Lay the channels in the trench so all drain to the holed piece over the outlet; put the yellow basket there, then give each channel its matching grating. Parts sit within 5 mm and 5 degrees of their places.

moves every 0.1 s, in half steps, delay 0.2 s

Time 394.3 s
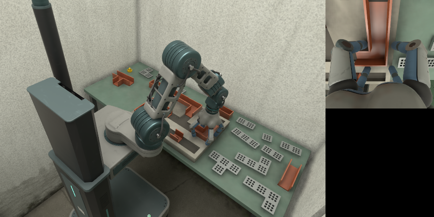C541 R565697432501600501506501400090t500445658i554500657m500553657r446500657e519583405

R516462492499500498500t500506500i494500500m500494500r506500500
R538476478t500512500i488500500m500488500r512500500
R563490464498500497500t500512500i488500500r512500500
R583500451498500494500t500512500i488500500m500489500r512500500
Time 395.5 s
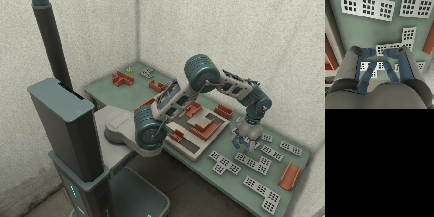C541 R609690406509600499506498400031t500476658i524500658m500526658r476500658e540593399

R602500443500500493500t500501500i499500500m500497500r501500500
R600500444499500491500t500498501i503500501m500500501r497500501
R600502444497500492500e562574488
R590508451497500492500e560582490
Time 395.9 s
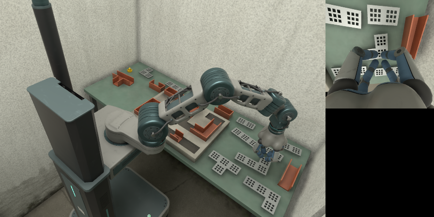C541 R631690394513599499506498400024t500479657i520500657m500521657r480500657e554604396

R575518458497500492500
R551522472
R527524487
hold
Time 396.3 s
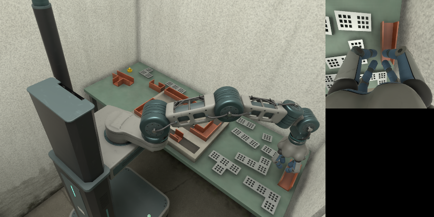C541 R647693385516599497506496400026t500477658i522500657m500522657r478500657e565621394

R503504501
R501500502
hold
hold
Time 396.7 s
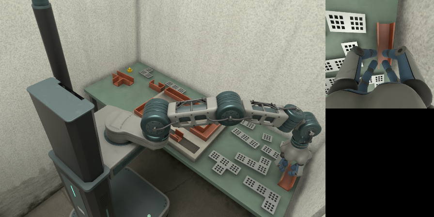C541 R648695384517599497506496400026t500477658i522500657m500522657r478500657e566623395

hold
R499502503
R499508503
R499518503
R499526503
R500530500
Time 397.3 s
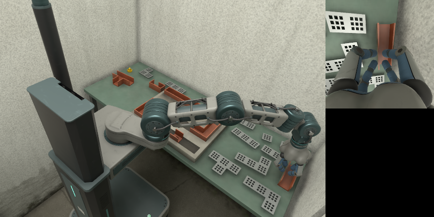C541 R648696384517599497506496400026t500477658i522500657m500522657r478500657e566623395

R500528500
R500518500
R500510500t500505500i495500500m500496500r504500500
hold
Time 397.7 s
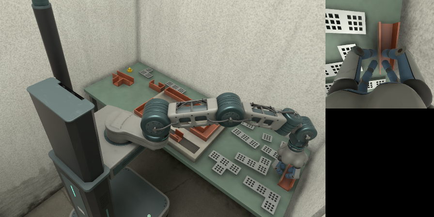C541 R648702385517599497506496400026t500477658i522500657m500522657r478500657e566625395

R500500500t500505500i495500500m500495500r505500500
Rt500505500i495500500m500495500r505500500
Rt500505500i495500500m500495500r505500500
Rt500505500i495500500m500495500r505500500
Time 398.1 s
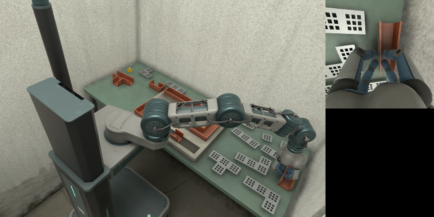C541 R648703385517599497506496400017t500483658i518500657m500518657r482500657e566625395

Rt500501500i501500500m500495500r505500500
Rt500506497i491500496m500492496r507500496
Rt500517490i474500484m500476485r523500485
Rt500526483i461500471m500463471r536500472
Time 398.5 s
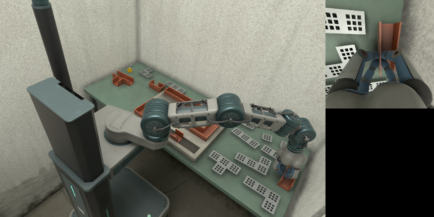C541 R648703385517598497506496400010t500486658i516500658m500514658r486500658e566625395

R500496500t500527480i460500466m500461466r539500467
R500486500t500526481i461500467m500462468r538500469
R495470503499498498500r537500469
R478448510500492500500
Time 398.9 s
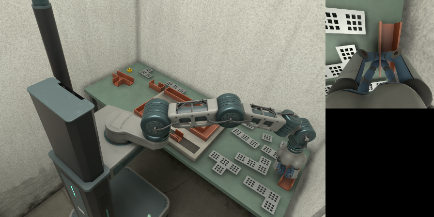C541 R648703385517599497506496400004t500489656i512500656m500512656r489500656e566625395

R456428517498484501500
R429424527498476504500e437410495
R405434541496468505500e418406496
R388458544496464505500
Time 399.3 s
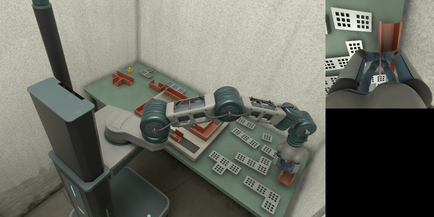C541 R642691387517598497514495401004t500489656i512500656m500512656r489500656e558610394

R385482547497464507500
R383496548497464507500
R384500549497462507500
R381498549497462507500
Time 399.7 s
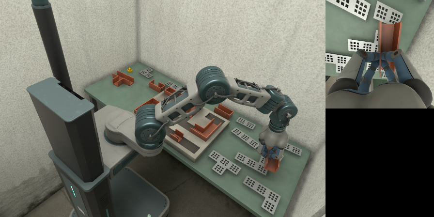C541 R619684397515599498538493408004t500489656i512500656m500512656r489500656e539593394

R383498548497462507500
R383500548500462507500
R383500548500462507500e424474493
R386500548499464506500e425480491
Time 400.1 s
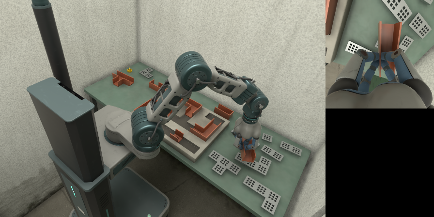C541 R594684407512599499562492422004t500489656i512500656m500512656r489500656e522584395

R385498547499464506500
R384498549499462506500
R384500549499462506500
R384500549500462507500
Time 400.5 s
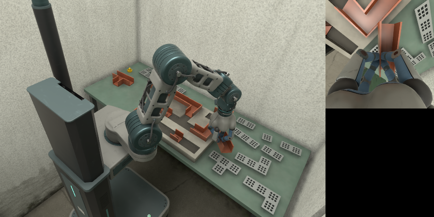C541 R570684416509600501581493442004t500489656i512500656m500512656r489500656e506579393

R383500548500462507500
R385500547501462504500
R386498548501462504500e455498475
R384498549502462506500t500525483i461500467r537500470e465500480
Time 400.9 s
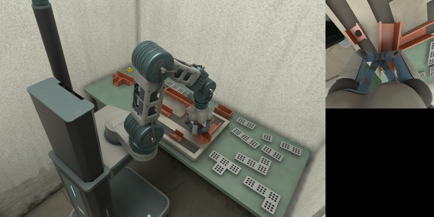C541 R545684426505600502594496466004t500489656i512500656m500512656r489500656e493577388

R383498548502464506500
R398500545502466506500
R414502537501470504500
R440506525502478503500
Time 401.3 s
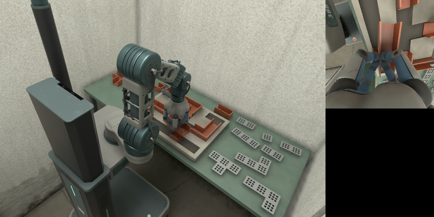C541 R521684436503600503600498492004t500489656i512500656m500512656r489500656e488577383

R469512515502488503500
R489510505
R497502502501498502500
R498498501
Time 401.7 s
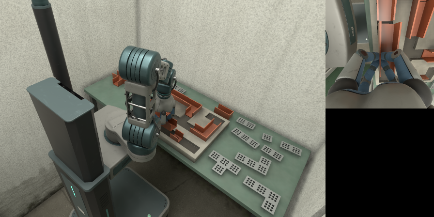C541 R510686440500600504600500505004t500489656i512500656m500512656r489500656e490577384

hold
hold
R500500500507500500500m501462468
R500502500513498498500e477500484
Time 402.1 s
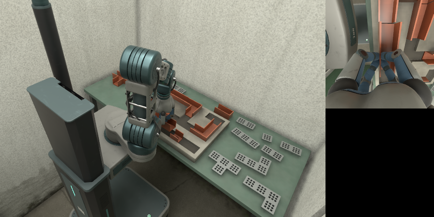C541 R510686441500600504600500506004t500489656i512500656m500512656r489500656e490577384

R501502497516498499500
R498504497514498500500
R500508500510500501500e481500496
R500512500504500499500e488500510
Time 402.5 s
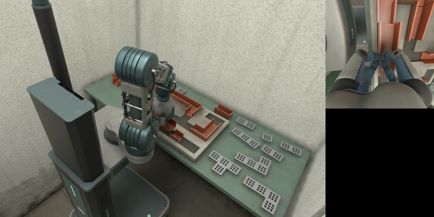C541 R510686441500599513600499507004t500489656i512500656m500512656r489500656e485577380

R499518498e496500517
R502522499e503500519
R502526499e507502522
R498526501e507504522
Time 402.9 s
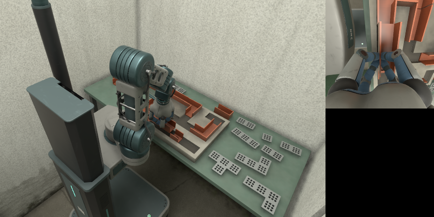C541 R510690441500599516600498507004t500489656i512500656m500512656r489500656e484577384

R500524500e505504523
R500522500e504504521
R500518500e504504517
R500514500t500524483m501462467e500506512
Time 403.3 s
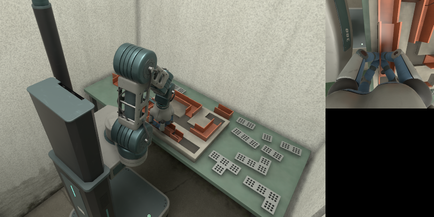C541 R510695441500599516600498507004t500489656i512500656m500512656r489500656e486578389

R500508500e498504508
R499504498e496504505
R500502500
hold
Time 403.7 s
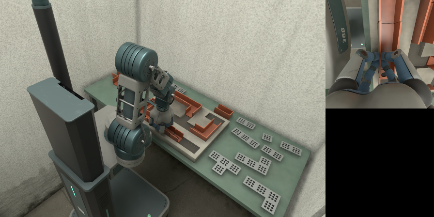C541 R510698441500599516600498507004t500489656i512500656m500512656r489500656e486579391

hold
Rt500519488i468500476m501469477r529500479
Rt500507497i488500494m500489494r511500494
Rt500499500i501500500m500501500r499500500
Rt500497500i503500500m500503500r497500500
Rt500495499i504500499m500504499r495500499
Rt500493500i506500500m500506500r493500500
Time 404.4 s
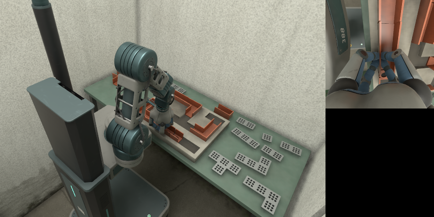C541 R510698441501599517600498507008t500487657i514500657m500514657r487500656e486579391

Rt500492501i507500500m500507500r492500501
Rt500496501i504500500m500504501r496500501
R500498500t500499501r499500501
R500486500
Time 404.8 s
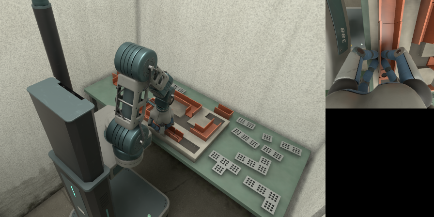C541 R510698441500599516600498507023t500479657i521500657m500520657r479500657e486579391

R498474501
R497462507i500500501
R492460517498500501500t500494500i506500501m500506500r493500500
R480472542497498499500t500482500i518500500m500518500r481500500
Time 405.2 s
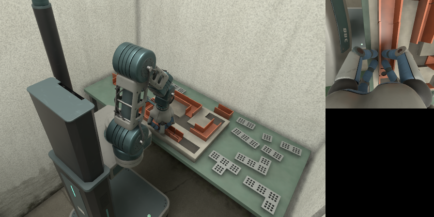C541 R510695441500599517600498507024t500479658i521500657m500521657r479500657e483578387

R467490567497498499500t500472500i529500500m500529500r471500500
R455500589496498501500t500475500i526500500m500526500r474500500
R448500600496498501500
R447500606496498501500e557506587
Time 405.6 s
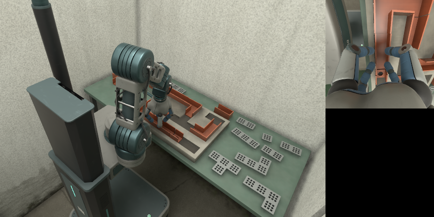C541 R505690451501599515600498508067t500456658i542500658m500542658r458500658e487578392

R447500606497498499500e550506599
R445500605497498499500e541508607
R446500607498496501500e529508615
R446500607498496501500e515508619
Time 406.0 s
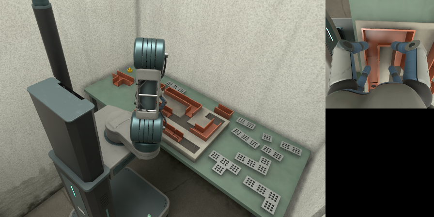C541 R494690473501599511600498509088t500447658i553500658m500553658r447500657e498580413

R443500606497496499500e500510617
R443500606
R445500605497498499500
R446500604497498499500
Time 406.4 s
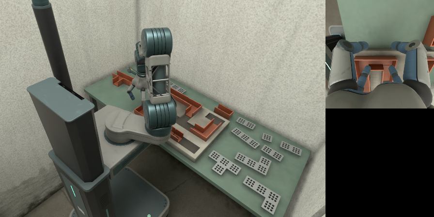C541 R482690496500600508599499511088t500447658i553500658m500553658r447500657e498583438

R445500605498496501500
R445500605498496501500
R446500604497498499500
R446500604497498499500
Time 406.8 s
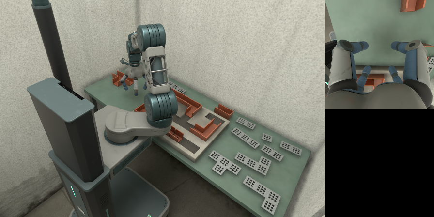C541 R470690518500600505599499513088t500447658i553500658m500553658r447500657e492589459

R446500604498498501500
R446500604498498501500
R448502603497498499500
R451508594
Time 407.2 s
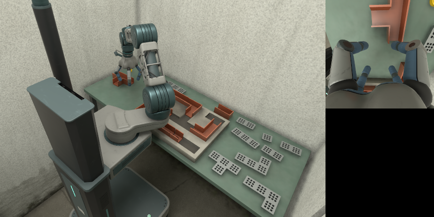C541 R459690540500600502599500514088t500447658i553500658m500553658r447500657e484598480

R460516578500498500500e464552569
R473522551500498500500e474544548
R487524528e486528526
R495514510e494508509
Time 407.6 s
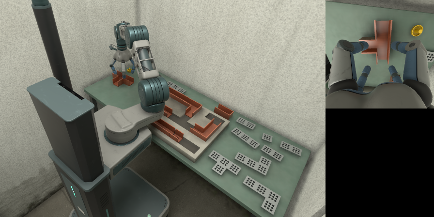C541 R449692559500600500599500516088t500447658i553500658m500553658r447500657e476608496

hold
R502500499
hold
hold
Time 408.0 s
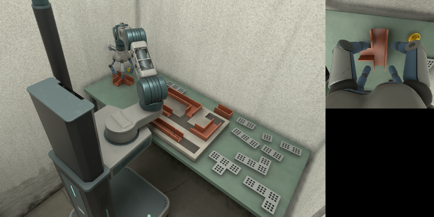C541 R448695561500600500599500516088t500447658i553500658m500553658r447500657e475610497

hold
R499502498498498501500
R501506497
R501518497
R500528500
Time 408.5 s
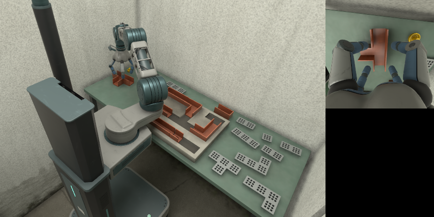C541 R448695561500600500599500517088t500447658i553500658m500553658r447500657e475610497

R500530500
R500528500
R502518499
R500508500t500505500i495500500m500494500r506500500
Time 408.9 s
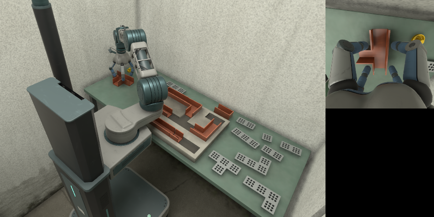C541 R448701561500600499599500517088t500447658i553500658m500553658r447500657e475612498

Rm500490500r510500500
Rt500505500i495500500m500495500r505500500
Rt500505500i495500500m500495500r505500500
R500500500t500505500i495500500m500499500r501500500
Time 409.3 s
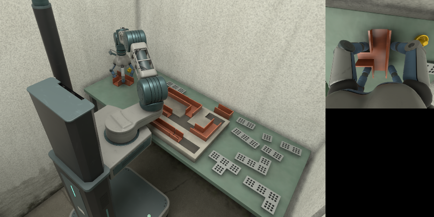C541 R448703561500600499599500517077t500451658i549500658m500547658r453500658e475613499

Rt500502499i496500499m500496499r504500499
Rt500509497i486500496m500484496r516500496
Rt500517495i475500492m500472491r528500491
R500498500t500520494i471500490m500469489r532500489
R502486499
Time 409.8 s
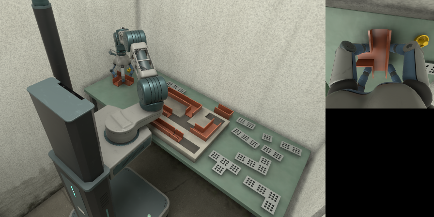C541 R448703561500600499599500517069t500455657i543500657m500543657r456500657e475613499

R504470495501496502500
R513448484501484502500i474500491m500472490
R527430468500470500500r530500489
R546428446500452500500
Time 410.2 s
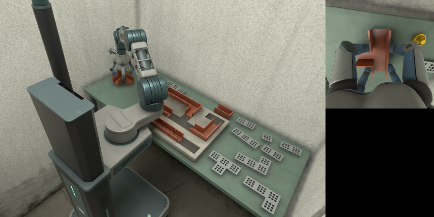C541 R449697559499600500598501522068t500456657i542500657m500542657r456500657e477609496

R561442429500438500500
R572466417500430500500
R573486414499428498500e550464420
R575496413497428499500e547468419
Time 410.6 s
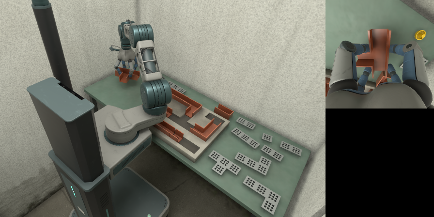C541 R461686546499600501580500560068t500456657i542500657m500542657r456500657e486598481

R575498413497430499500t500518495i475499492m499473490e542472422
R575500413498430501500
R575500413497428499500i475499492m499473490r530499490
R573498414499428498500i475499491m499473490r530499489
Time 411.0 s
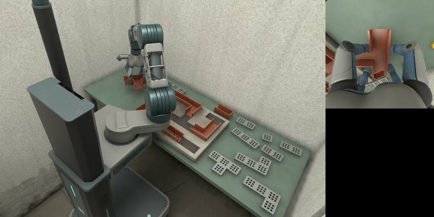C541 R477685527500600500540500592068t500456657i542500657m500542657r456500657e495591463

R573498414499428498500i475499491m498473490r530499489
R573498414498428501500i475499491m498473490r530499489
R574498416497430499500i475499491m498473490r530499489
R574498416499430498500i475499491m498472490r530499489
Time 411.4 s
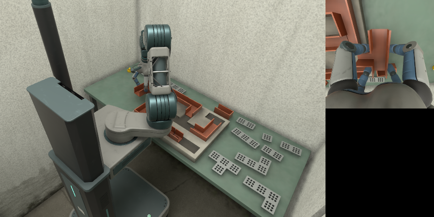C541 R493685509500600500487500599068t500456657i542500657m500542657r456500657e502585446

R573498414499428498500i475499492m498472490r530499489
R575498413499428498500i475499492m498472490r530499489
R575500413497428499500i475499492m498472490r530499489
R574500416497428499500i475498492m498473490r530499489
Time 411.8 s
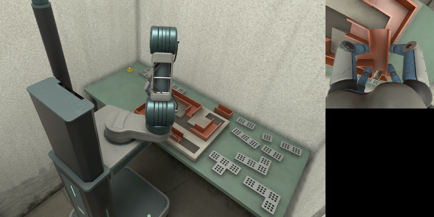C541 R509685491500600501439500579068t500456657i542500657m500542657r456500657e506580430

R574498416499428498500i475498492m498473490r530498489
R573498414500428500500i475498492m498473490r530498489
R571498415499430498500i475498492m497473490r530498489
R565498424499434498500i475498492m497473490r530498489e494502451
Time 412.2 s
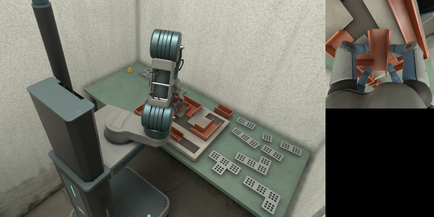C541 R524685472499600501407499538068t500456657i542500657m500542657r456500657e508578416

R554498436499442498500i475498492m497473490r530498489e494504461
R537500457499460498500i475498492m497473490r530498489
R520502480499478498500i476498492m497473490r530498489
R507502496499490498500i476498492m497473490r530498489
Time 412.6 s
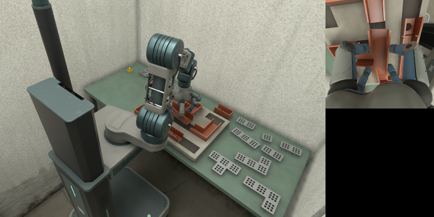C541 R536685459500600500400500498068t500456657i542500657m500542657r456500657e507578408

R502500499i476498492m497473490r530498489
Ri476498492m497473490r530498489
Ri476498492m497473490r530498489
Ri476498492m497473490r530498489
Ri476498492m497473490r530498489
